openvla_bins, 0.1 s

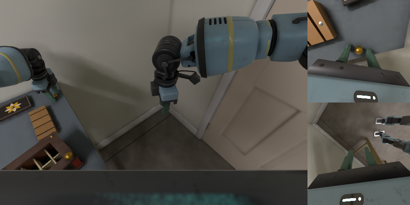R 36 14 535, 0 65 76, 18 75 -64, 35. L -476 -33 719, 0 65 76, -17 -75 63, 46. Base. Head 0 50. Camera 541, 0 -64 -76

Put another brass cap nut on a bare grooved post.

128 128 128 128 128 128 82 128 128 128 128 128 128 15 128 128 128 128 128
